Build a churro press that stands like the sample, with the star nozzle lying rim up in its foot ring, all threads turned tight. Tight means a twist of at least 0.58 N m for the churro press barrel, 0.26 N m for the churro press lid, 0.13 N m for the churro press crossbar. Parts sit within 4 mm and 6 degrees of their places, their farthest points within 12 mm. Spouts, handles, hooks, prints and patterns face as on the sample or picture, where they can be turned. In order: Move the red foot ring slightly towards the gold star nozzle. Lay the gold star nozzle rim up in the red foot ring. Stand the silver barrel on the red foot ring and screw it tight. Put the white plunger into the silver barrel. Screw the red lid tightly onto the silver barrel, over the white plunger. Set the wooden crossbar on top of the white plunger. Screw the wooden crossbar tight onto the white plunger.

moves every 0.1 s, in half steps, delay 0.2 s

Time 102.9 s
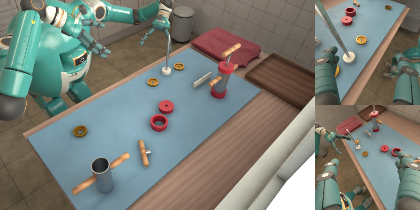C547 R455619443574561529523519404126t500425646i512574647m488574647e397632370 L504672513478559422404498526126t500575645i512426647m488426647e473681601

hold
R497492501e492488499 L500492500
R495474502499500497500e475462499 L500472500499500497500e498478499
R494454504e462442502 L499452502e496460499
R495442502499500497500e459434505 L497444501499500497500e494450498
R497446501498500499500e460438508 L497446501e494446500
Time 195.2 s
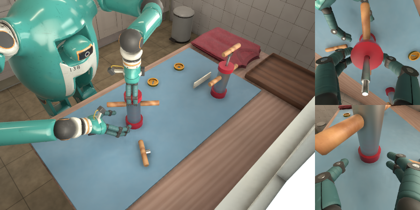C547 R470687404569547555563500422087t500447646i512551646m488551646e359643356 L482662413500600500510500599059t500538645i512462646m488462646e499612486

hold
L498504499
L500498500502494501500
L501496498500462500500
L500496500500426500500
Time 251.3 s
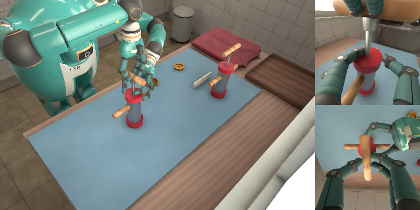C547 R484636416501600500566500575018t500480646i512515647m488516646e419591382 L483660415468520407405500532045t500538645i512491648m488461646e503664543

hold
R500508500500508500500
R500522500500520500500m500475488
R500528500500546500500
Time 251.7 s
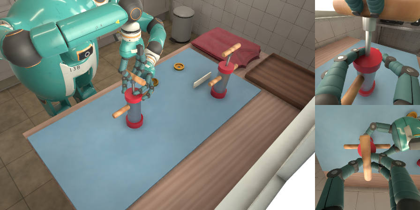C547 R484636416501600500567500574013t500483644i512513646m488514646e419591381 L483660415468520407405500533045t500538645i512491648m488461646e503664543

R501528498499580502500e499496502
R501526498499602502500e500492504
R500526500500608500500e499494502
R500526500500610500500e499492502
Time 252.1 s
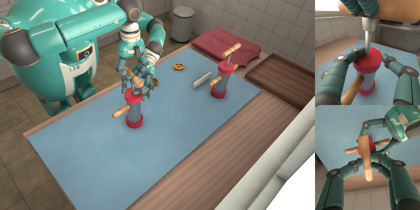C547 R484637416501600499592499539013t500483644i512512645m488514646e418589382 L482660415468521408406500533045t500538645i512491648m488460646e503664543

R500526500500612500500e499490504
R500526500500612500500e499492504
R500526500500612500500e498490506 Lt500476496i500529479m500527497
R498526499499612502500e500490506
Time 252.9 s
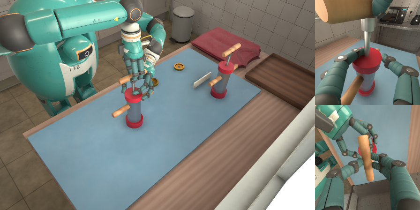C547 R484637416501600500534500406013t500484643i512513645m488515646e416581386 L482660416467521408406500533045t500537644i512491648m488459646e503664543

R500526500500612500500e498486510
R500518500500612500500e497480514
R500504500500612500500e498478516
R500498500500588500500
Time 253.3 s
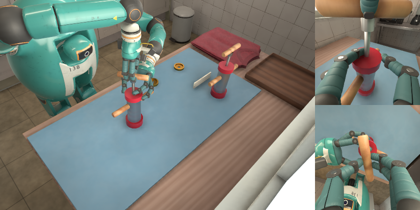C547 R484637416501600500455500411013t500484643i512513645m488515646e415576389 L482660416467521408406500534045t500537644i512492648m488459646e503664543

R502498501500542500500
R500500500501514498500
R501500498501504498500
R501500498
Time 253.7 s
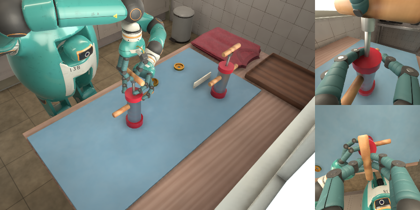C547 R484637416499600500418499442013t500483644i512513645m488515646e415574390 L482660416467521408406500533045t500537644i512492648m488459646e503664543

Lt500487499i500516491m500513500
R502498501 Lt500501500i500499500m500501500
R501496503 Lt500502500i500498500m500499500
Lt500503500i500497499m500498500
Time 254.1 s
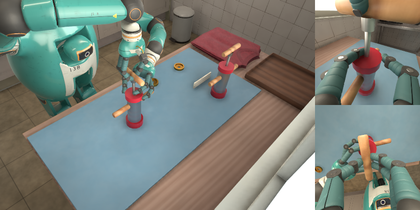C547 R484637416500600500418500443013t500483644i512513645m488514646e415574390 L482660416468521408406500533045t500538645i512491648m488459646e503664543

R499498502 Lt500504500i500496499m500497500
Lt500508501i500488499m500493501
Lt500516501i500473498m500485501
Li500460497
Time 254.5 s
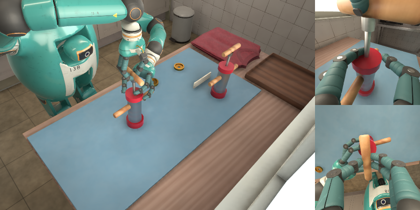C547 R484636417500600500418500443013t500483644i512513646m488514646e415574390 L483660415468520407405500533052t500541644i512488648m488456646e503664543

R500500500500480500500 Lt500507500i500458495m500493500
R500500500501444503500 Lt500499500i500462493m500501500
R500502500501418503500e504514491 Lt500496500i500486498m500505500
R500502500501412503500 Li500504502m500506500
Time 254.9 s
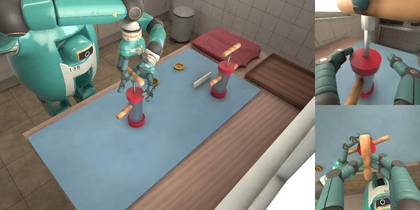C547 R484636417500600500425500434013t500483644i512513646m488514646e415575389 L483660415468520407405500532092t500555645i512448645m488443647e503664543

R500500500501412503500 Li500512504m500505500
R500500500501410503500 Li500510503
R499500502501412503500e504516491 Li500506502
R499500502502412501500
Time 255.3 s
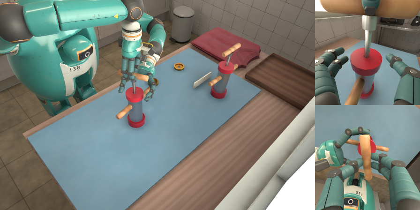C547 R484636416499600500482499402013t500483644i512513646m488514646e416579387 L483660415468520407405500532087t500551645i512446645m488449647e503665543

R499500502501412503500
R500502500501412503500e505516493
R502502501501432503500
R500500500501466503500
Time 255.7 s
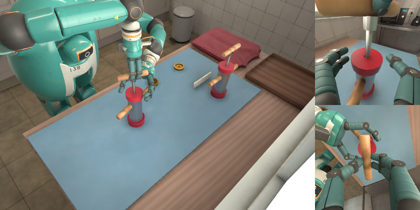C547 R484636417500600499547499412013t500483644i512513646m488514646e417582385 L483660415468520407405500532085t500551645i512450647m488449647e503665543

hold
hold
hold
Rt500528485i500478490m500477490 L501500509t500494500i500508500m500508500
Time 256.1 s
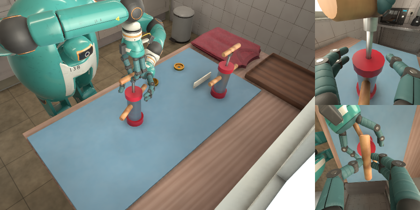C547 R484637417499600499566500425013t500483644i512513646m488514646e418583385 L483660415468520407405500532084t500551645i512450647m488449647e503665543

R500498500500500500500t500527486i500479490m500478490 L500500515t500490500i500512500m500512500
Rt500526487i500480491m500479491 Lt500491500i500512500m500512500
L500502504t500493500i500512500m500512500
Rt500525487i500481491m500480491 Lt500495500i500511500m500507500
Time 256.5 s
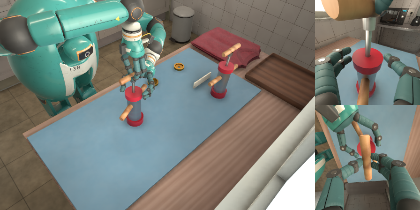C547 R484636417500600499566500425013t500483644i512513646m488514646e418583385 L483660417468520407405500532067t500543645i512460647m488459647e503664545

Lt500502500i500505500m500499500
Rt500525488 Lt500499500i500500499m500501500
Ri500481492 Lt500489499i500506499m500509499
Rm500480492 Lt500478496i500514497m500518497
Lt500471493i500519495m500524495
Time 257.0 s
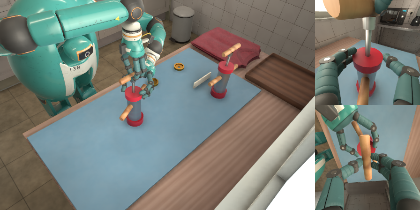C547 R484636417500600499566500425014t500483644i512513646m488514646e418583385 L483660418468520407405500532061t500542646i512468646m488460647e503664545

Lt500474493m500525495
L502502501500502500500t500473493i500511497m500530494
R500500500500508500500 L504502500500508500500m500532493
R500500500500518500500 L505502498502516501500m500533493
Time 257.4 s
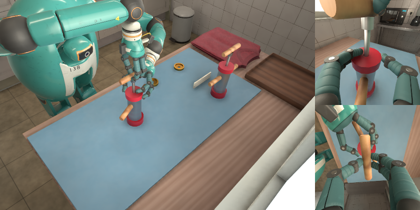C547 R484636417500600499566500425014t500483644i512514646m488514647e418583385 L482660418468520407406500533047t500536645i512485642m488458647e502665545

R500500500500522500500 L505502498502520501500
R498498499500522500500 L505502498500522500500
R498498499500520500500 L503502497500522500500
R498498499500520500500 L503502499502522501500
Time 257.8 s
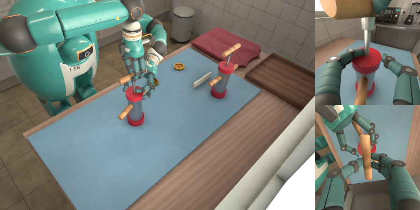C547 R484637417500600499556499417014t500483644i512514646m488514647e417583385 L483660417457520412410500544047t500536645i512486642m488459647e502667541

R497498501500522500500 L503500499502522501500
R497498501500522500500 L503500499499522502500
R498498499502520501500e497492503 L504500500499522502500
R500498500502520501500 L504500500502520501500
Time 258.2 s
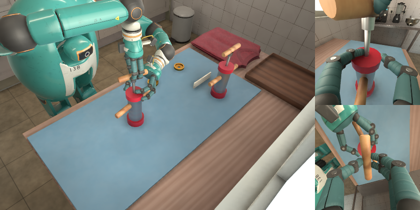C547 R484637417500600499542499409014t500483644i512514646m488514647e417582386 L483660417443520420419501558047t500536645i512486642m488459647e502668534

R500498500500512500500 L503500499502512501500
R499498502500504500500
hold
hold
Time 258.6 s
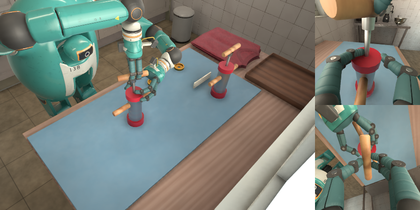C547 R484637417499600499531500405014t500483644i512514646m488514647e417581386 L483660417434519427426501567047t500536645i512486642m488458647e502667530

R500498500 Lt500480496i500503499m500525496
R500496500500502500500 Lt500493499i500501500m500509500
Lt500501500i500499500m500499500
Lt500502500i500498500m500498500
Lt500503500i500497500m500497500
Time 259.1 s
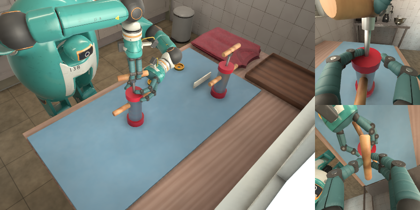C547 R484636417499600499530499405014t500483644i512514646m488514647e417581386 L483660417434519427426500567048t500537645i512486643m488458647e502667530

Lt500503500i500496500m500496500
Lt500512500i500477503m500489500
R502498501502496501500 Lt500512500i500470503m500489499
R500498500502476501500 Lt500508500i500473503m500494499
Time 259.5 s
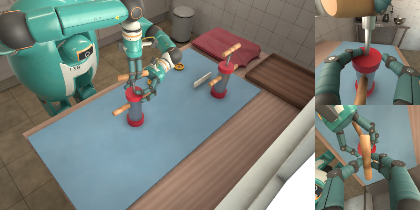C547 R484636417499600499530499405014t500483644i512514646m488514647e417581386 L483660417434520427426500567061t500543645i512478643m488452647e502667530

R499500502502454501500 Li500484501m500500499
R499500502502444501500 Li500492500m500504500
R500502500500446500500
R500500500500468500500 Li500498500
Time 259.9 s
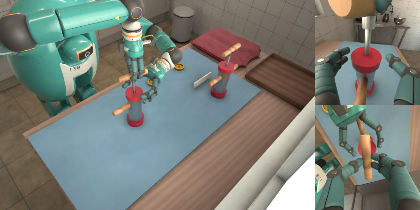C547 R484636417500600500556500417014t500483644i512514646m488514647e417583385 L483660417434520427426500567084t500551645i512452646m488447646e502667530

hold
hold
hold
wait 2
R497498501
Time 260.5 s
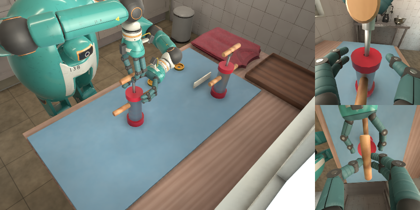C547 R484636417500600499567499426014t500483644i512514646m488514647e418584385 L483660417434520427426500567084t500551645i512450646m488449647e502667530

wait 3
Rt500513495i500490496m500489496 Lt500495500i500506500m500505500
R500498500502500501500t500499500i500499500m500499500 L500500500
Rt500499500i500501500m500501500 Lm500505500
Rt500498500i500503500m500503500 L500500500502500501500i500505500m500505500
